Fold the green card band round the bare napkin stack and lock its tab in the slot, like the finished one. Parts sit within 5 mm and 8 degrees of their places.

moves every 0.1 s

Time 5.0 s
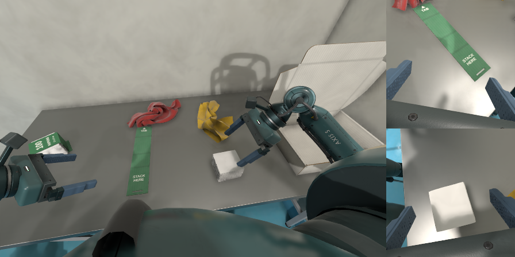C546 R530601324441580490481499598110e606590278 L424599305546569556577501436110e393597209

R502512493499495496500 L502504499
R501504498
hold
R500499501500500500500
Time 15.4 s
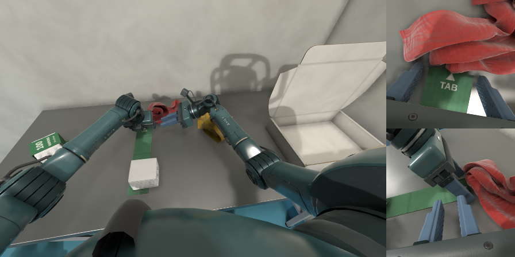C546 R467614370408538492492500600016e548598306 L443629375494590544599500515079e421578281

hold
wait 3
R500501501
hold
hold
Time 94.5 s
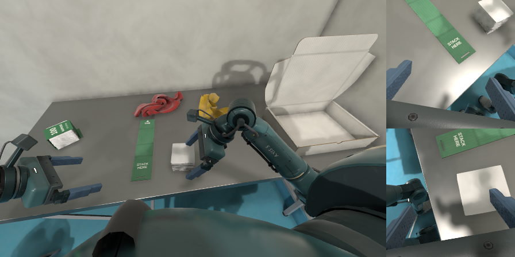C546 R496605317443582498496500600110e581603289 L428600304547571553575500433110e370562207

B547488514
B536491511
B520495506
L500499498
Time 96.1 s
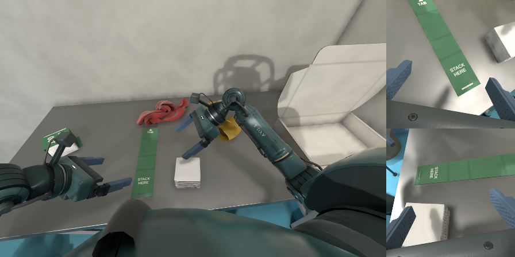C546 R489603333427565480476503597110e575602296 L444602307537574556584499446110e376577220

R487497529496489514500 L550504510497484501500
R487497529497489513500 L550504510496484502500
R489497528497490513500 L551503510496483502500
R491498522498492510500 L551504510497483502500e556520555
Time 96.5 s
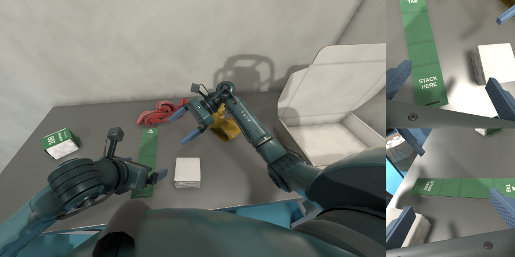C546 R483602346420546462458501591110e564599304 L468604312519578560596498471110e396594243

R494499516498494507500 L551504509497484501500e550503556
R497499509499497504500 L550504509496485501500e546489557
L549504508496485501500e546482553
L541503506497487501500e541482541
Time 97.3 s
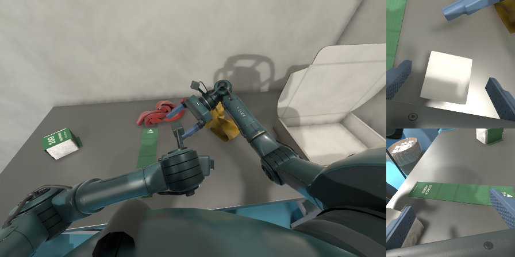C546 R482601350419542459454500589110e559596308 L495606317500582557600501500110e425588274

hold
L500512504500500499492e494498501
L500523507e490494502
R500500500 L499530509e489490504
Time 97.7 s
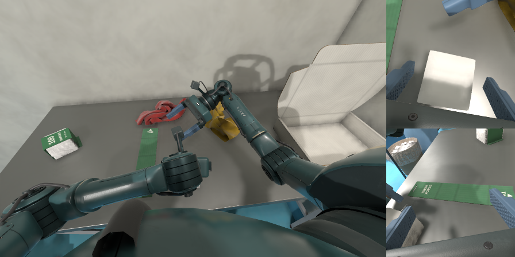C546 R482601350419542459455500589110e559596308 L495612318500582558600500500102e423587275

L499530508500500500500e491487506
L499528507e493488507
L499523507e496490506
L499514504e498494503
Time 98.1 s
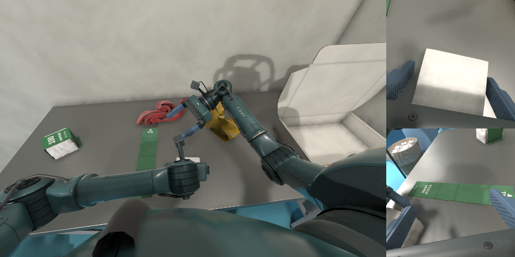C546 R482601350419542459455500589110e559596308 L494623322500582557600500500102e420582277

hold
hold
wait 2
L501500500500500500496
L501501499e501495504
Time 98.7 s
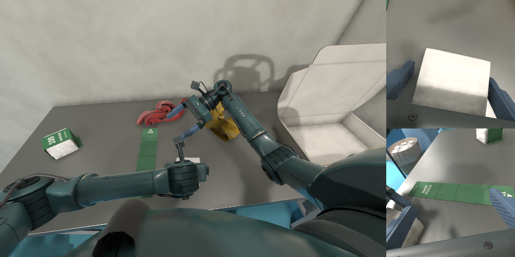C546 R482601350419542459455500589110e559596308 L494624322500582557600500500100e420582277

L501501499500500500496e501494504
L500500500500500500496
L500500500500500500496
L500500500500500500496
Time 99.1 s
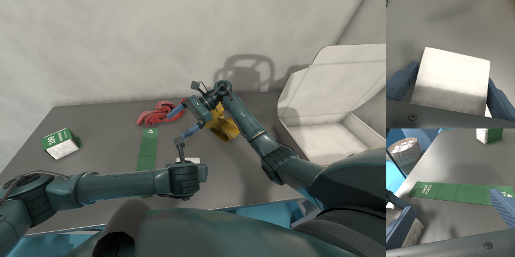C546 R482601350419542459455500589110e559596308 L495624321500582558600500500092e420580278

L500500500500500500496
L500500500500500500496
L500500500500500500496
L500500500500500500496
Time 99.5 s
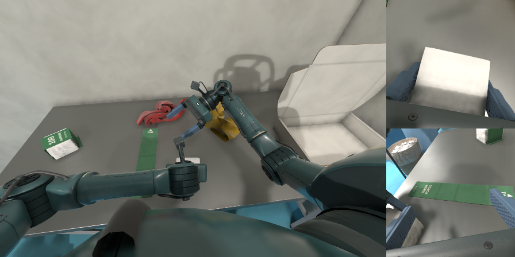C546 R482601350419542459455500589110e559596308 L495624321500582558600500500084e420580278

L500500500500500500496
L500500500500500500496
hold
L500500500500500500496
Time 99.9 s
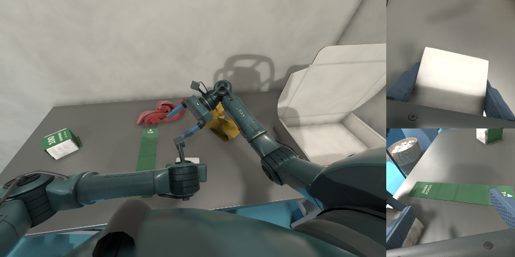C546 R482601350419542459455500589110e559596308 L495624321500582558600500500079e420580278

L500500500500500500496
L500500500500500500506
L500500500500500500506
L500500500500500500506
L500500500500500500506
L500500500500500500506
L500500500500500500506
L500498500
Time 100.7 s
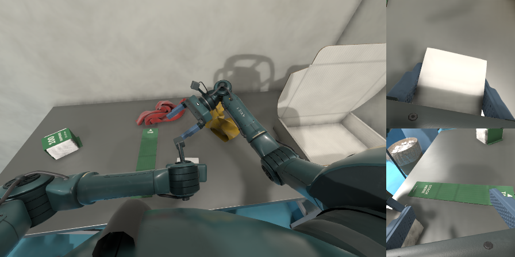C546 R482601350419542459455500589110e559596308 L495624321500582558600500500075e420580278

L500487500500500500506e499485509
L499476500500501500500e496476513
L495476500499507500500e487478507
L489483499499513500506
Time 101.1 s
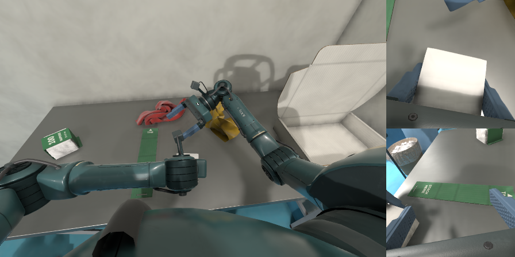C546 R482601350419542459455500589110e559596308 L494617321502582557600500496074e418573282

L486491498500518500500
L485497497500520500500
L485500497500520500500
L485500497500520500500
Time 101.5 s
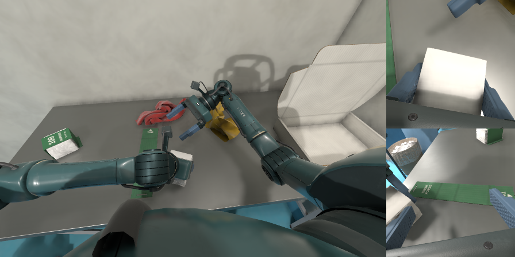C546 R482601350419542459455500589110e559596308 L488614320518582554595500469074e404568277

L485501497500520500506
L485501497500520500500
L485500497500520500500
L485500496500520499500
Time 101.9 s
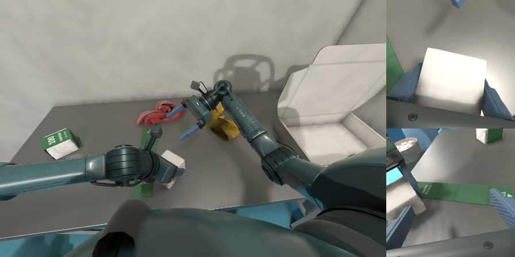C546 R482601350419542459455500589110e559596308 L481615319533582547582500442074e392562270

L484500496500520500500
L484501496499520500500
L484501496499520500500
L484501496500520500500
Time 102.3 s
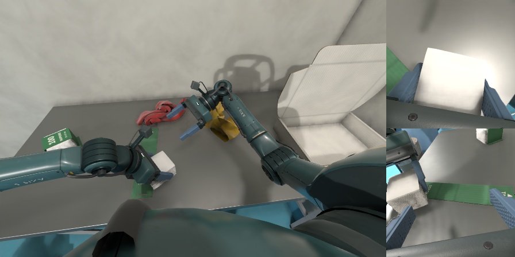C546 R482601350419542459455500589110e559596308 L475615317545582535561500421074e384555264

L484500496500520500500
L484500496500520500500
L483500496500520500500
L483500495500521500500
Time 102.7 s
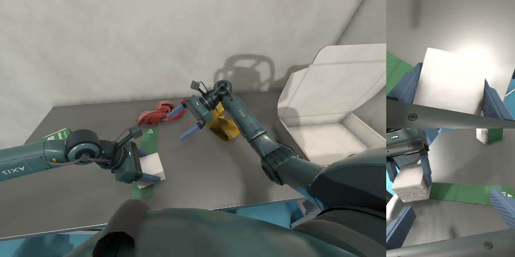C546 R482601350419542459455500589110e559596308 L467615315553582521536500407074e380551260

L483500495500520500500
L485502495500519500500
L489511496500513500500
L495517498500506500500
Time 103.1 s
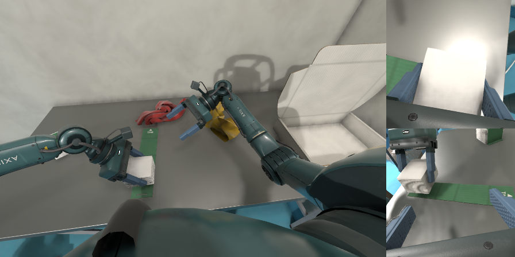C546 R482601350419542459455500589110e559596308 L461617314557582507512500401074e379553258

L499514499500502500500
hold
hold
hold
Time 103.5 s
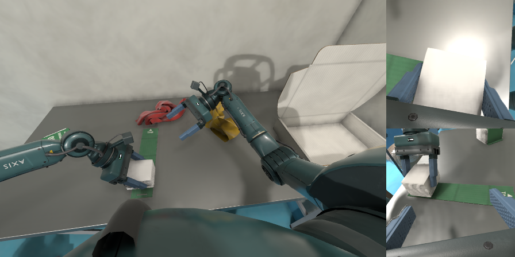C546 R482601350419542459455500589110e559596308 L461620313557582506510500401074e380555258

L502501497
L504502495
L503504496
L501506499
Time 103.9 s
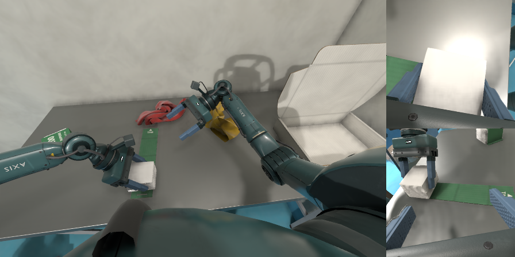C546 R482601350419542459455500589110e559596308 L462621312557582506510500401074e380555258

L500508500
L500507500
L500504500
hold
hold
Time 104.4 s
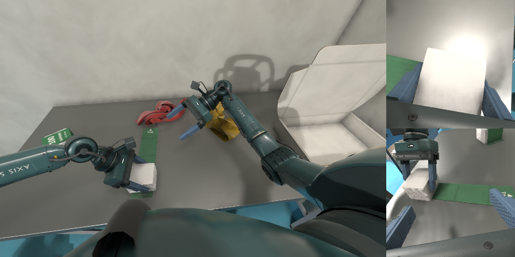C546 R482601350419542459455500589110e559596308 L462624312557582506510500401074e380556258

L500501500500501500534
hold
hold
hold
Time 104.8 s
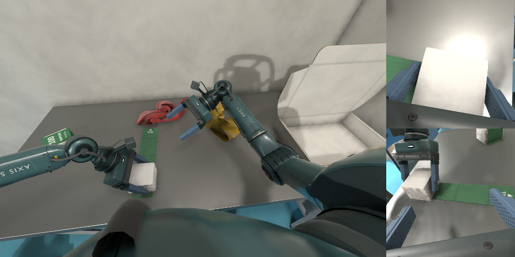C546 R482601350419542459455500589110e559596308 L462624312557582505509500400092e380557258

hold
hold
hold
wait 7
L494496499
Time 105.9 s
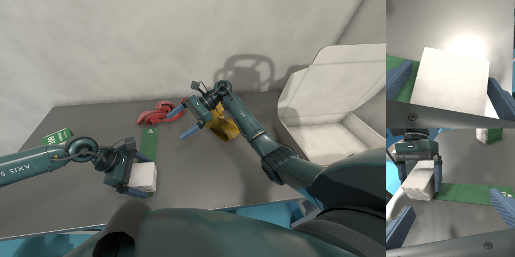C546 R482601350419542459455500589110e559596308 L462624312557582505509500400108e380557258

L485488498
L475480498
L470476498
L470476501500497500500
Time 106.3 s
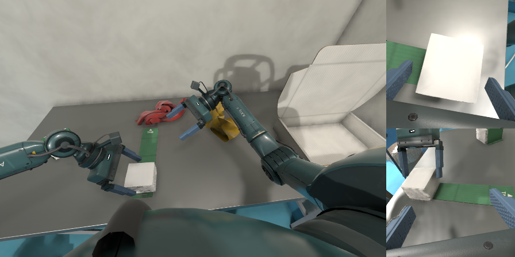C546 R482601350419542459455500589110e559596308 L453617311557582506509500400108e376553251

L476478507500492499500
L483483513500487499500
L491488520501484498500
R499503503500502500500 L496492523501482498500
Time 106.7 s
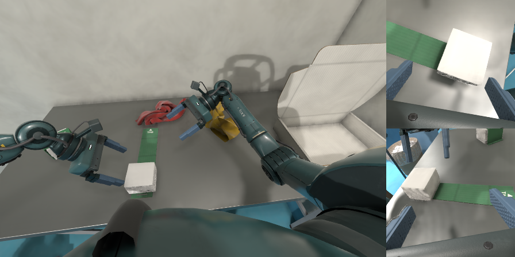C546 R482601350419542459455500589110e559596308 L445609315557581514523501403108e373549246

R497507509500507501500 L497494524501481498500e501493504
R495511514500510501500 L497494523501481498500
R494513516500512501500 L496493523501481498500
R493513517500513501500 L496493523501481499500
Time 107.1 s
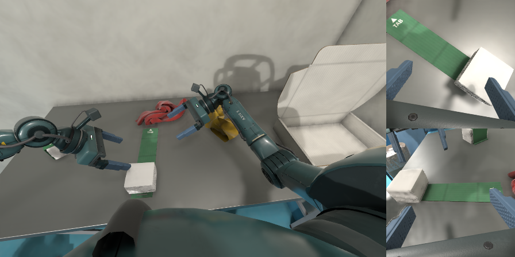C546 R480605355414541469466500594110e559598306 L443606326553579532552500414108e373547248

R494513517500513501500 L496493523501481499500
R494512517500513502500 L497494523501481498500
R494513517500513502500 L497496523501480499500
R494512516500512501500 L500498523501481499500
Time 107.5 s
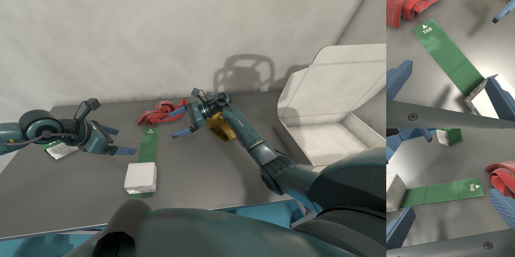C546 R478611362409538486485499599110e559601302 L442604336543577547573500432108e375545251

R496511514499510501500 L503500523500481499500
R497508510499508501500e494505495 L505503523499480500500
R499504505 L506505523499480501500
L507506523499481500500
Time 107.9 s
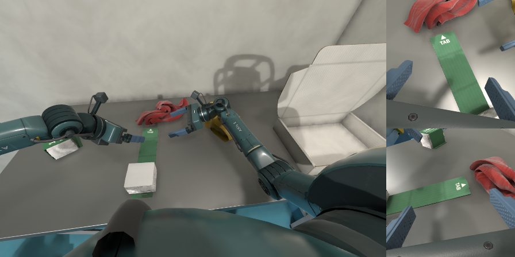C546 R476614366407537496496500600110e557602300 L444604346528578556589500455108e380546260

L507506522499481500500
R500500500 L507506522499480501500
L508506522499480501500e523505525
L508505522499480500500
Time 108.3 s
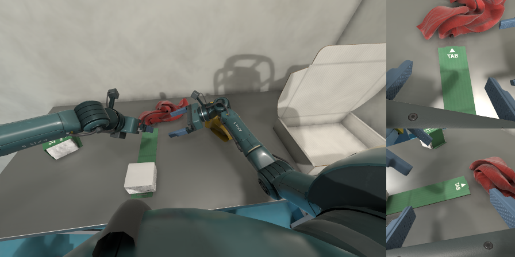C546 R476614366407537496496500600110e557602300 L447607355511579561598500482108e388549270

L507505521499481500500
L507508521498482501500
L507511523496483501500
L507516522494489500500
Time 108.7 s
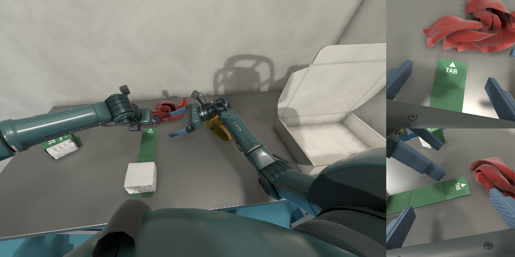C546 R476614366407537496496500600110e557602301 L450609364497580559600500506108e401552280

L505520520490496499500
L502521516489501499500
L502518512491503499500
L501513507494503499500
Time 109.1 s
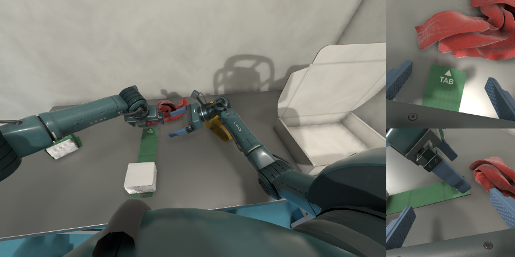C546 R476614366407537496496500600110e557602300 L451619372495589546599500511108e412555286

L500505504497502499500
L500501501
hold
hold
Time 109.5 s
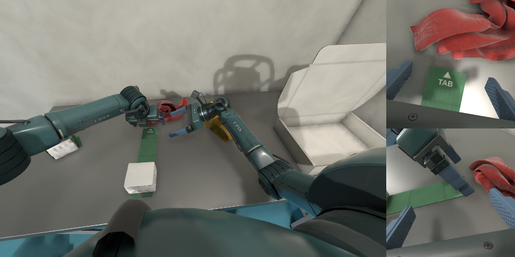C546 R476614366407537496496500600110e557602300 L452620373496590544600500509108e414556286

R495500500500500500460 L498509502500500500474
R491501500500500500460 L498518503
R493501500500500500460 L499519502
R498500500501500500460 L499514501
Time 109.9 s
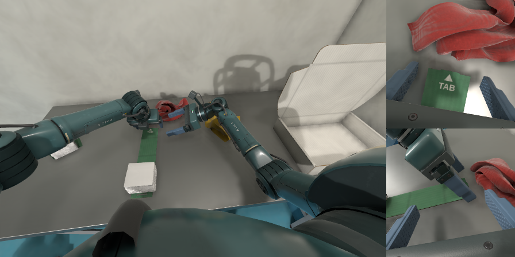C546 R474614366407537496496500600092e555602301 L451626374496590543600500509087e416559286

R500499500501500500460 L500511500
R500500500500500500460 L500509500
R500500500500500500460 L500505501
R500501501500500500460
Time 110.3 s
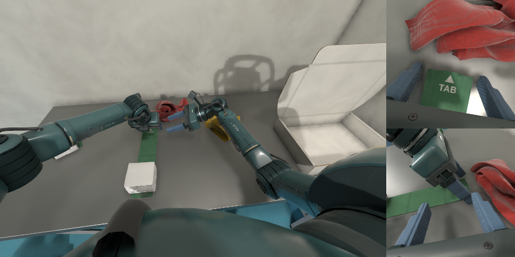C546 R474614367407537496496499600056e555602301 L451628374496590544600500509082e417560287

R500501501500500500460
R500500501499500500460
R500500501499500500462
hold
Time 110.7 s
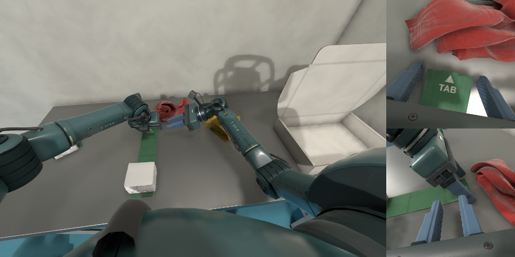C546 R474614367407537496496500600020e555602301 L451628374496590544600500509082e417560287

hold
hold
hold
hold
